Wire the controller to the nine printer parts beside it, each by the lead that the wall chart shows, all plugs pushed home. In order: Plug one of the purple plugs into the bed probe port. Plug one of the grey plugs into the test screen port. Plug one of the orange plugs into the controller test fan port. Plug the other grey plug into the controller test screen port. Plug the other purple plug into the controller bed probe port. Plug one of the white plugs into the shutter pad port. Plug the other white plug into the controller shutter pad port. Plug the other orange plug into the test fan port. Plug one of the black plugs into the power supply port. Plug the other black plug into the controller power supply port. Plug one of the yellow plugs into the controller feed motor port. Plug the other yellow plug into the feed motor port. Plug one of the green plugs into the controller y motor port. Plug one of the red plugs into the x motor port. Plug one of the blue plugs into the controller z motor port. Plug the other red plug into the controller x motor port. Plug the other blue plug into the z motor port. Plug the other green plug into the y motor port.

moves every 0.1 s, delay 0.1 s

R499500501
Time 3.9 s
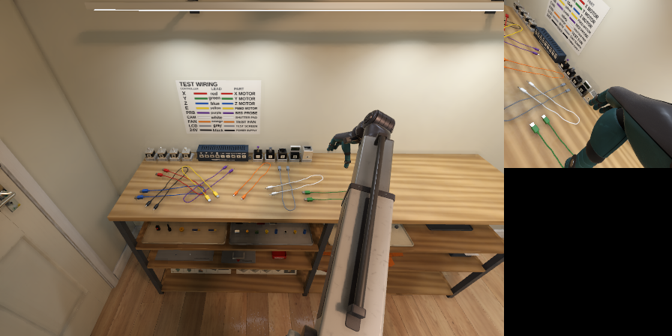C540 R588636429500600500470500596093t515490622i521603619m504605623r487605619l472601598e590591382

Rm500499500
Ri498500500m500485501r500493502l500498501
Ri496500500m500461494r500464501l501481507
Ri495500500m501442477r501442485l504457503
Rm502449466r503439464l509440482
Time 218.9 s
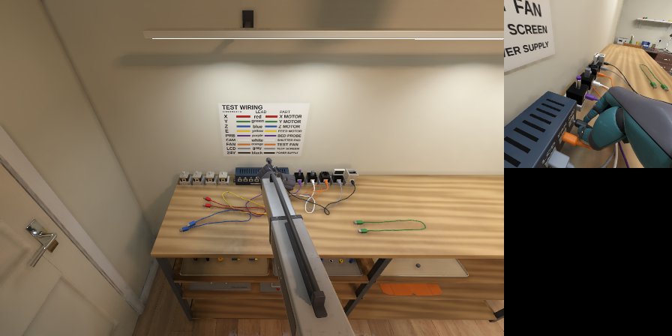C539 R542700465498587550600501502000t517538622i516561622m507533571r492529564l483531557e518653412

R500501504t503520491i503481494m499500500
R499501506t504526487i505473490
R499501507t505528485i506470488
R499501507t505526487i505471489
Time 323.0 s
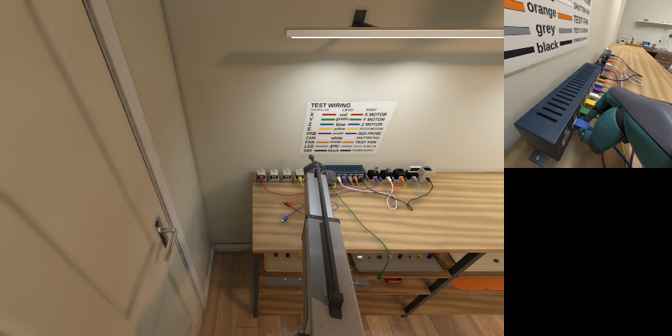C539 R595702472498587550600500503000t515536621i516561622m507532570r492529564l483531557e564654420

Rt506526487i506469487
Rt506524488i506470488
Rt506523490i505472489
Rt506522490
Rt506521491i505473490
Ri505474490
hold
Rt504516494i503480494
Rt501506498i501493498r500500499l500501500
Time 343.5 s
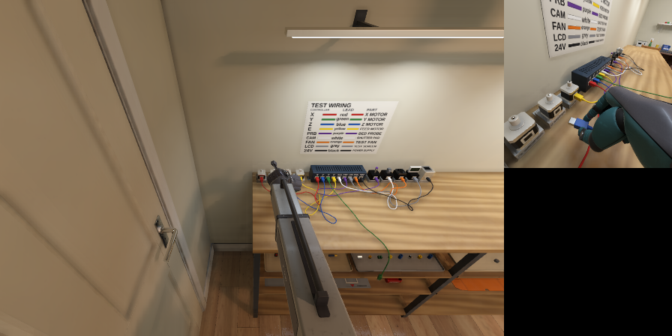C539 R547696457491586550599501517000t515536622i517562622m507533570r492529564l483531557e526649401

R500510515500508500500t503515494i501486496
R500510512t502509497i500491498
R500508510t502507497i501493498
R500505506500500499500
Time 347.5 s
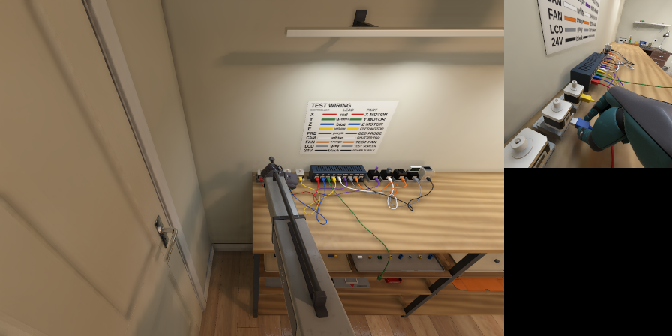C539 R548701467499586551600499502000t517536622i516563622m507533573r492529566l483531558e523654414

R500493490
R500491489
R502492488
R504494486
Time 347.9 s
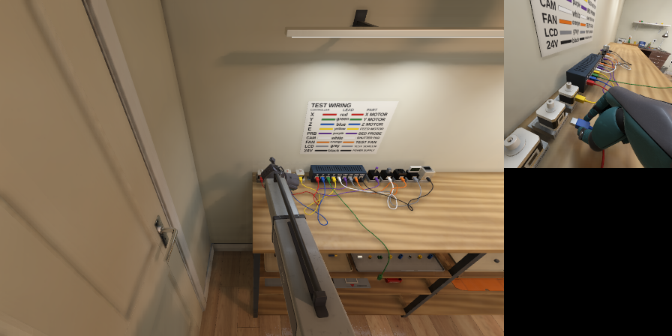C539 R548699463499586551600500502000t517536622i516563622m507533572r492529565l483531558e523652410

R506499483499500501500
R506504482
R505508487
R504511492
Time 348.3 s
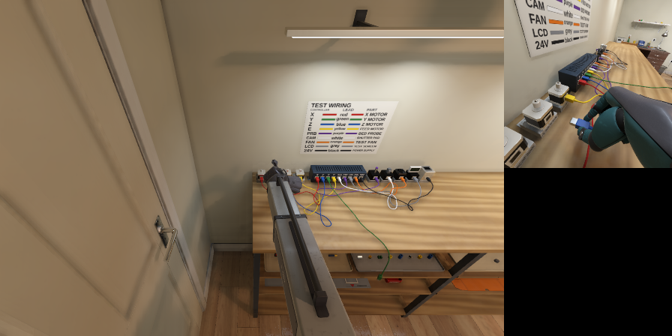C539 R550699455498587550600500502000t517536622i516563622m507533572r492529565l483531558e525652402

R502513497
R501512499
R500511500
R500512500
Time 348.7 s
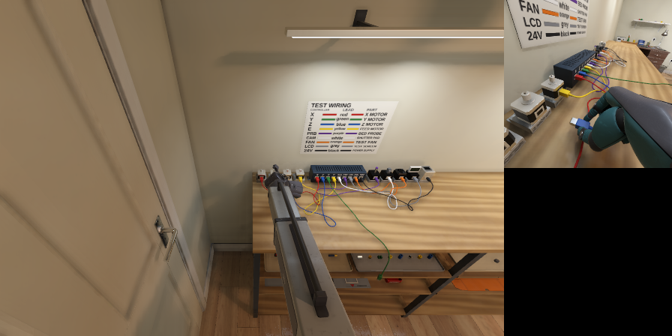C539 R551703453499587550600500502000t517536622i516563622m507533572r492529565l483531558e526655401

R500512501
R500511501t500506498i501493499
R500506501t500502500i500498500r500500499l500500501
R500503500t500499500i500501500r500500499l500500499
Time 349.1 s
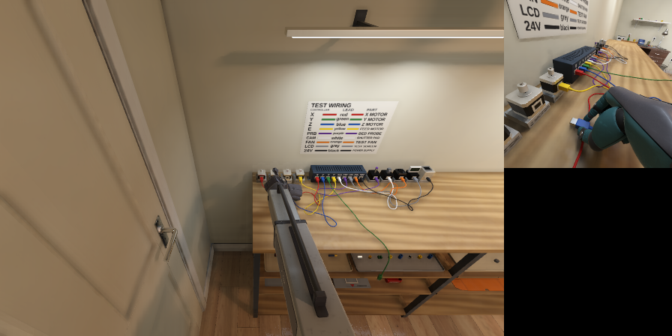C539 R551708453499587550600500502000t517536622i516563622m507533572r492529565l483531558e526659401

Rr499500500l501500500
R500499500t500500499i500502500r499500500l501500500
R500498501t500499500r500500501
R500496501t500497500i500504500r501500500
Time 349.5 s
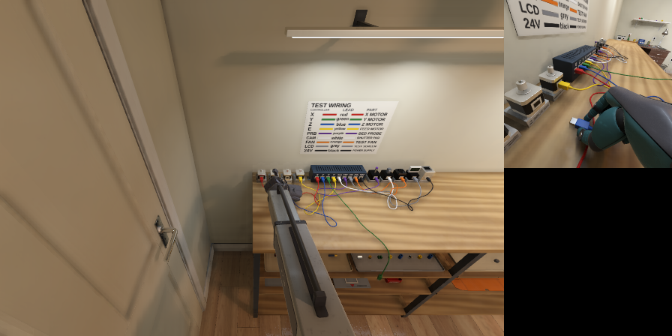C539 R551709453499587550600500502000t517534622i516564623m507533572r492529565l483530557e526660401

R501492501t500492500i500507500m500500504r500500503l500501504
R501490500t499491499i500507500m500500507l500500505
R500493500m500500507r499499506l499501509
Rt499497500m499503508r500500506
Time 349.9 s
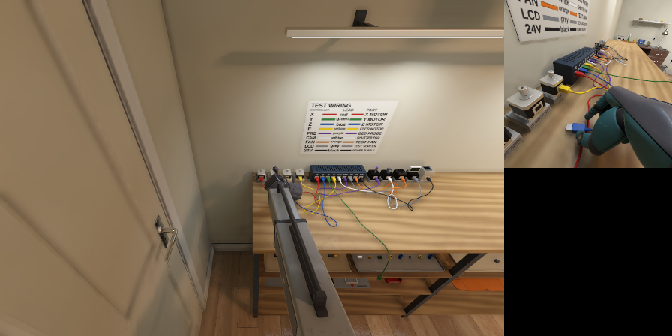C539 R551706453498587550600500502008t516528622i516570623m507533576r492529568l483531560e526657401

Ri499500500m499503506r500500505
Ri499499499m500503505r500501503l500502503
R500498500m500501503l500501502
R500490500i500499500m500501503r499501502l500501502
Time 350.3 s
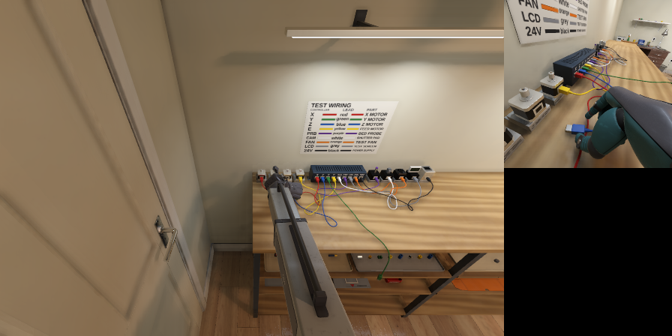C539 R551705453499587550600500502014t516525622i515571623m506535584r492529575l482532567e526656401

R501483500500499500500
R501481499500496500500r500501502
R502484498500493500500r500501501l501500501
R503490496500490500500r500501501
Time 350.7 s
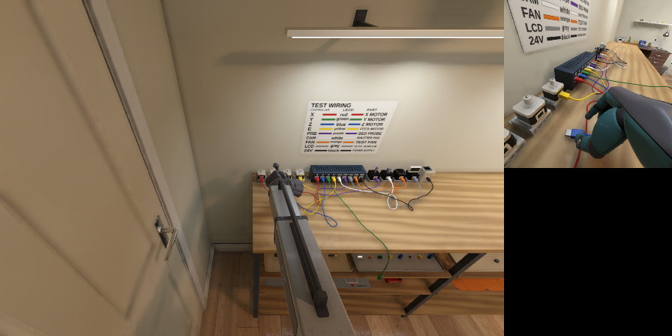C539 R551699453497587550600500505014t516525622i515571623m506536587r491530577l481532569e526651400

R502496496500489500500l501500502
R502499497501492500500l500500501
R501500499501496500500l500500501
hold
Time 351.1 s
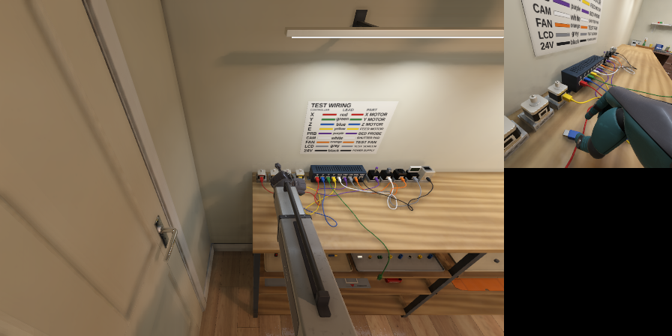C539 R551696451490587549598500518013t516525622i515570623m506536587r491531578l482532570e531649394

hold
hold
R499510503500498499500
R499519505500496499500
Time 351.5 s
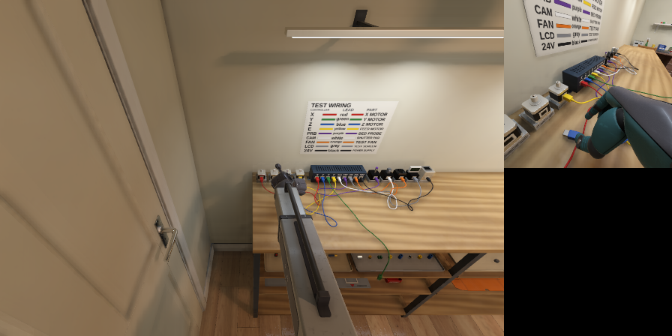C539 R551697451490586549598500520013t516525622i515570623m506536587r491531578l482532570e531649394

R498523506500496500500
R498520506500496500500t499502500i500495500
R498517505t500506500i501492499
R499512504t500509500
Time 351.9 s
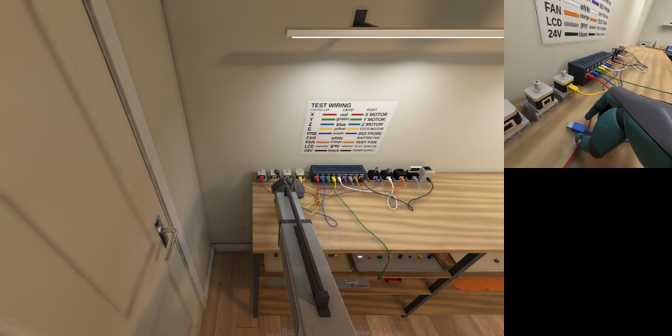C539 R551706453488587549597499526011t515526622i515568623m506536587r491531578l482532570e532657395

R499508503t500510500
R500505501t500505500i500498500
Ri501496500
R500500500t500504498i500499500m500500499r500500499
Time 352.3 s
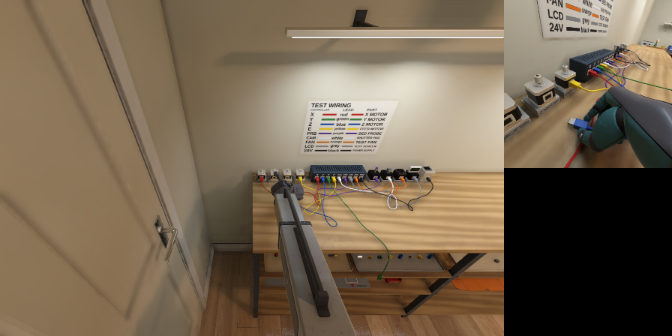C539 R550709454488586549597499526001t516534623i516563622m506536587r491531578l482532570e531660396

Rt501512495i501492498m500498496r500499496l501499497
Rt501513495i501492498l502499496
Rt500506498i500496499m500498496r500499496
Rt500507498i501493499m500498496r500499496l502499496
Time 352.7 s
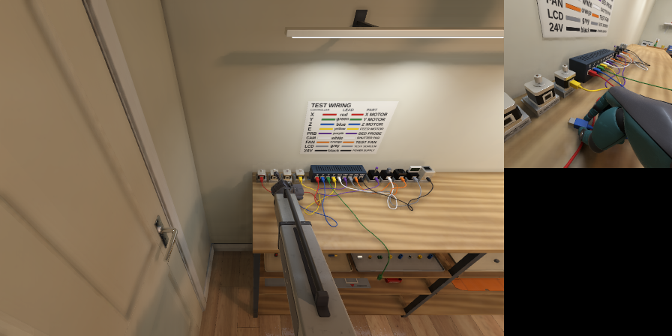C539 R550709454488586549597499526000t516536621i516563622m506534583r492530575l483531567e531660396

Rm500498496r500499496l501499496
Rm501499496r500499496l501499496
Rm501499496r500499496l501500497
Rt501508498i501494499m500499496r500499496l501500497
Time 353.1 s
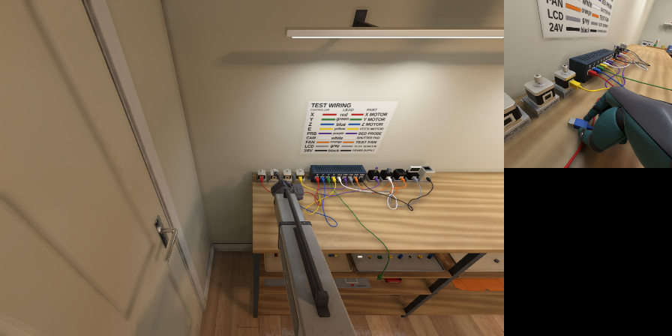C539 R550709454488586549597499526000t515536622i516563622m507533578r492529571l484530562e531660396

R500499501m500499496r500499496
R500497501
R500495500m500500497r500500496l500501499
R500493500
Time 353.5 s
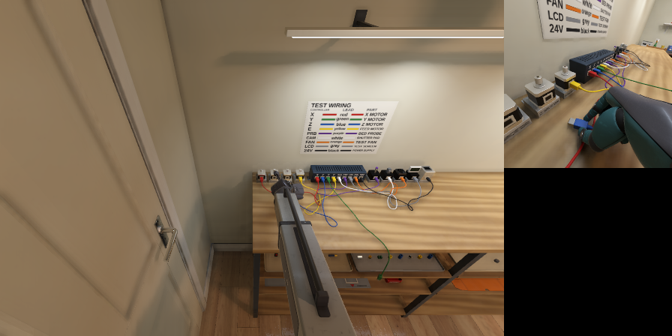C539 R550707454488586549597499526000t515536622i516563622m507532574r492528568l484530559e531659396

R500490500
R500487501
R500484501
R500484501
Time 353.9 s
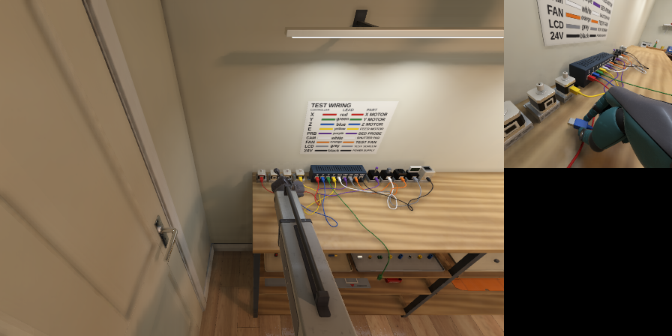C539 R550702454488586549597499526000t515536622i516563622m507532573r492528567l483531558e531654396

R500487500
R500490501
R500495501
hold
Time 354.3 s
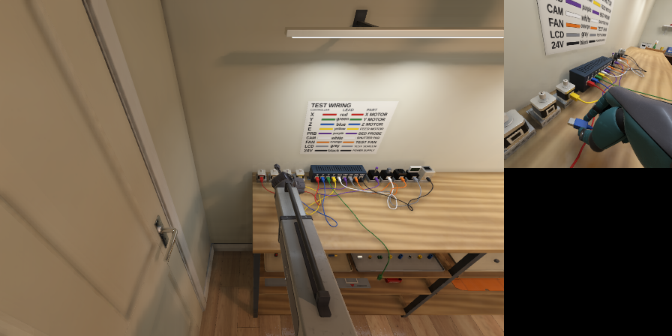C539 R550698454488586549597499526000t515536622i516563622m507532573r492528567l483531558e531651396

hold
R496498506501508500500
R493496512503516501500
R492498515503518501500t502510496m500501498r500500497
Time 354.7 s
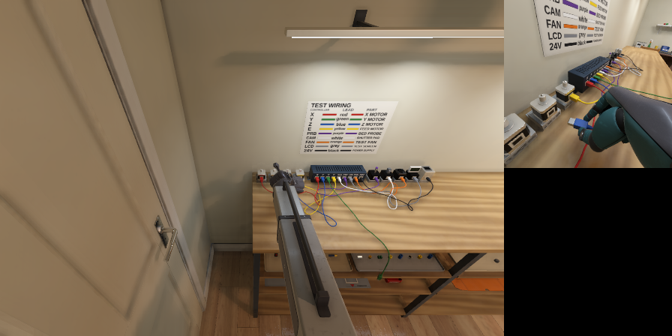C539 R549697456491586551598499518000t515536622i516563622m507532573r492528567l483531558e530650397

R493501515502515500500t502512495i501491498l501500500
R496506514501509500500t502513495i501490498
R498510513501505500500t501508497i500494498m500500499
R499510512
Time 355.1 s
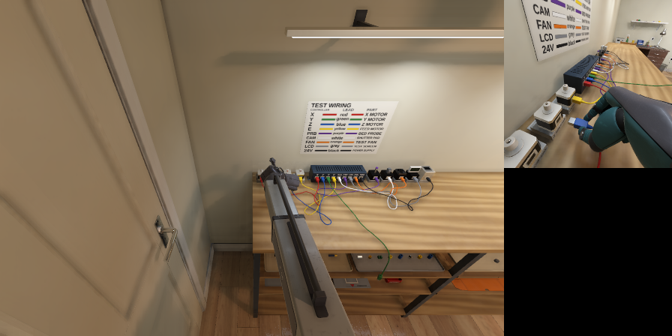C539 R548698462500584554600500500000t516537622i516563622m507533571r492528565l484531557e522652407

R500508509l500500501
R500505505m500500501r499501498
R500502503
R500501501
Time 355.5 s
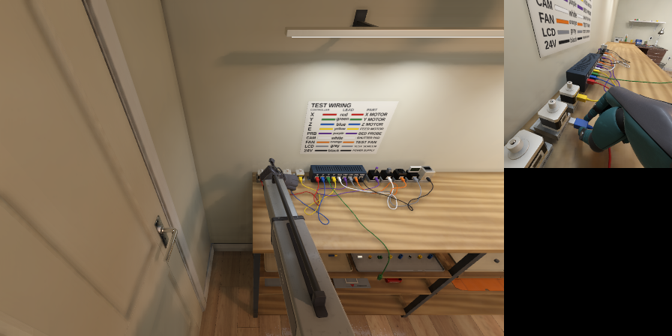C539 R547701465501584554600500499000t516537622i516563622m507533571r492529565l483531557e522655411

hold
hold
hold
R501500503
R501500506
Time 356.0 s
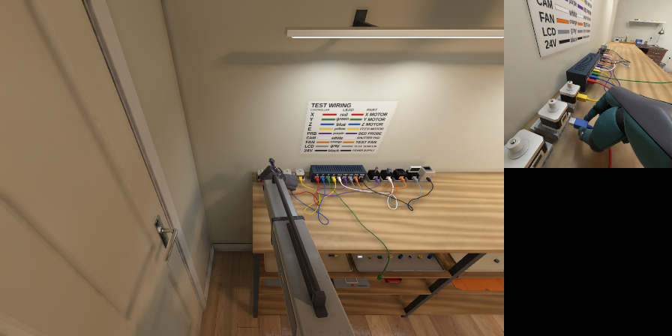C539 R547701465501584554600500499000t516537622i516563622m507533571r492529565l483531557e522655411

R501500506500500499500
R500500505
R500500504
R500499504
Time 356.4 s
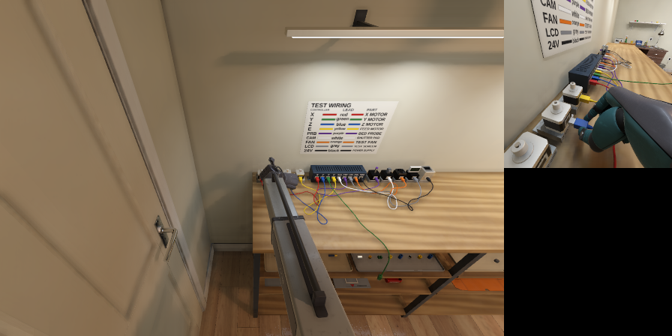C539 R548701467502584554600499499000t516537622i516563622m507533571r492529565l483531557e522655414

R500500504
R500500504
hold
hold
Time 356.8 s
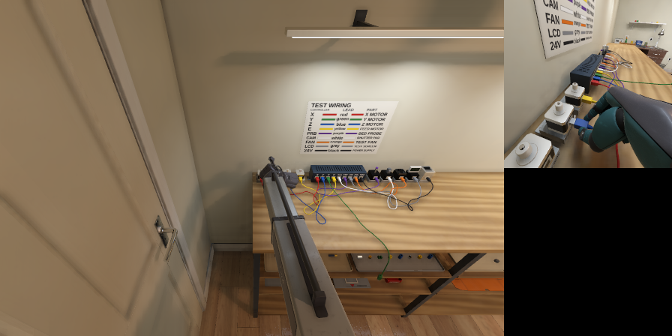C539 R548701469502584554600499499000t515537622i516563622m507533571r492529565l483531557e521655415

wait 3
R499501503t503512496i502489498
R499501505t503513495i502488497m500500499r500500498
R499501506t503514495i502486497l501500500
R498501507t503516493i502483495
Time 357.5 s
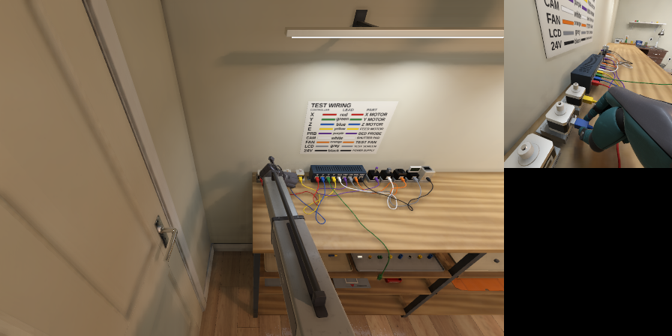C539 R548701470502584554600499498000t515537621i516563622m507533571r492529565l483531557e521656416

R498501507t504520491i504478494
R498501508t505522489i504476492
R498502509t506525488i505471490
R497502509t506527486i505469488m500500499
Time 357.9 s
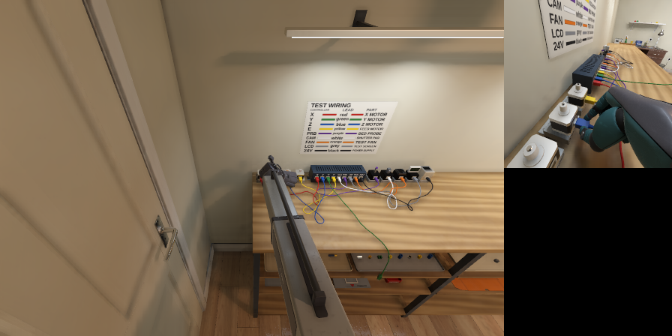C539 R547701471502584554600499498000t514539621i516563622m507533571r492529565l483531557e521656418

hold
Rt506525487i505471490
hold
Rt506524488i504472490
Ri505473491
Rt506523489i504474491
hold
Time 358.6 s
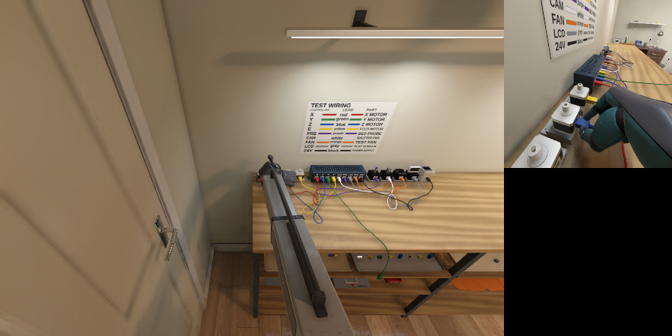C539 R547701473502584554600498498000t514539621i515564622m507533570r492529565l483531557e520656420

hold
Rt503511496i502486497r500500499
R500502504t500499500i500499500r500500501l500500501
R500502502i499500500r499500500l499500500
R501499499t501499500i500501500r500500499l500500499
R502487493r500500499l501500500
R504476486500499500500t500499500i500501500l501500500
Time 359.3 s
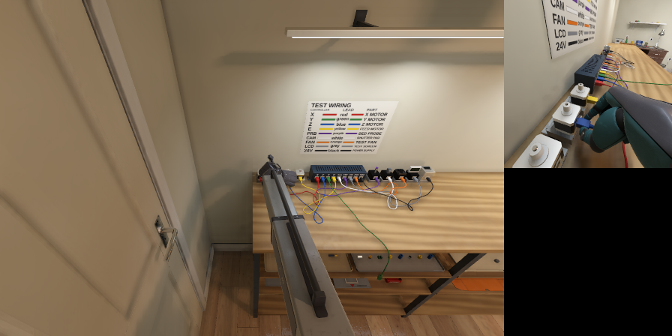C539 R547701472502584554600499499000t514537621i515566623m507533570r492529565l482531557e521655418

R511476479499498501500t500496499i500504500m500500501r500500501l500500501
R519483475499497500500t500492500i499503500m500502505r500501505l500500506
R527491471499496500500t501493501i500501500m500501510r500501506l500499507
R533497468498495500500t501495501i500499500m499502512l500501507
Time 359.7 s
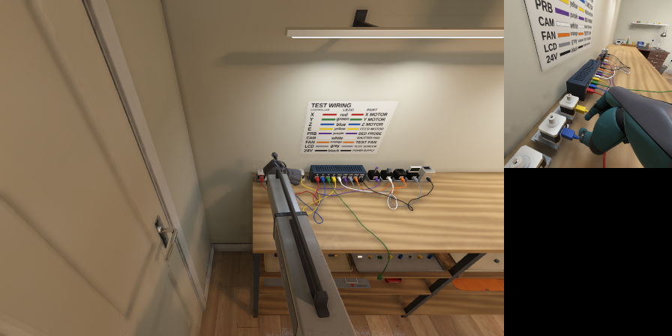C539 R551692464500584554600499501002t514533621i515568623m507533572r492529566l483531558e526647409

R536501466498494500500r499501503l500501504
R537502465498493500500i500499500m500501503r499501503l500501503
R538501465497494500500m500501503r499501503l500501502
R537501465497494499500m500501503r500501503l500501502
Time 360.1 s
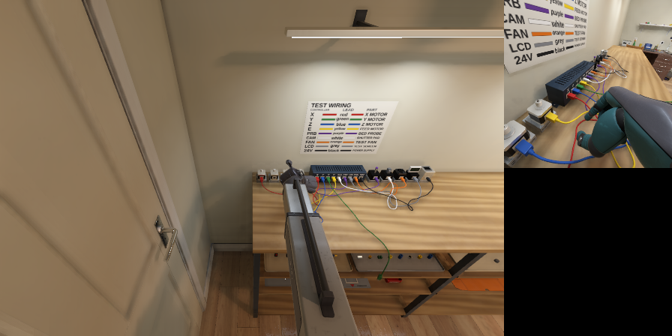C539 R566692449495586551599499511007t515529622i515567623m506535583r492530573l482531564e541646393

R537502465498494499500r500501503l500501502
R537502466498494500500m500501502l500501502
R537501466497494500500r500500502l500500505
R536501466498495499500r500500502l500500504
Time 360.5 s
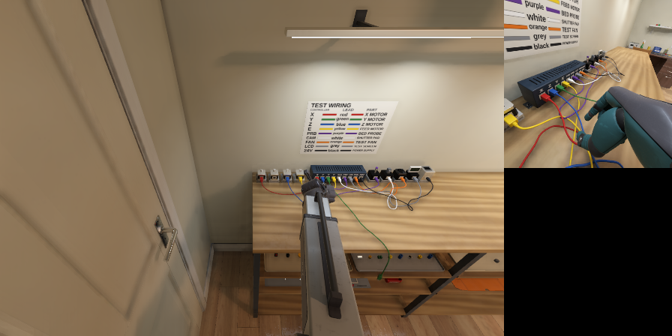C539 R582692433491587548598500520008t515529622i515567623m506536586r491531576l482532567e556645377

R535501468498495499500
R534501469498495499500
R534501468497495499500
R536502466497494499500
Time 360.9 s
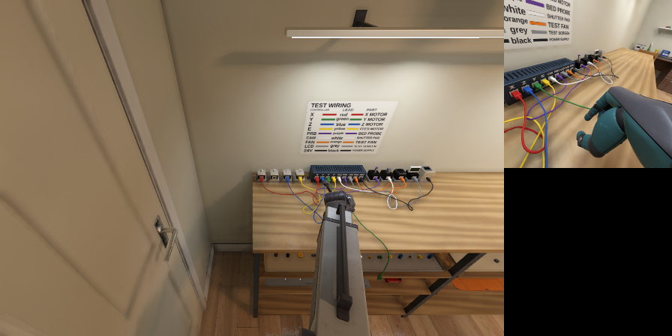C539 R597693419487589544596500528008t515529622i515567623m506536586r491531579l482532570e570644363

R536502466498494499500
R536501466498494499500
R537501466497494499500
R537501466497494499500
